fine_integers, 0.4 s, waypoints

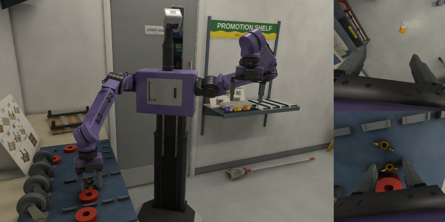R 657 -164 28, 0 0 -100, -58 82 0, 54. L 437 392 357, 0 0 -100, 0 100 0, 94. Base. Camera 1355 276 550, -94 -20 -27, -21 98 2
65666,-16419,2818,9506,-29908,3,5397,43684,39180,35705,0,-31415,4,9400,0,0,0

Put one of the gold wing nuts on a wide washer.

65682,-16382,2879,9485,-29916,-21,2849,43681,39154,35713,0,-31432,-1,9400,9,0,-1
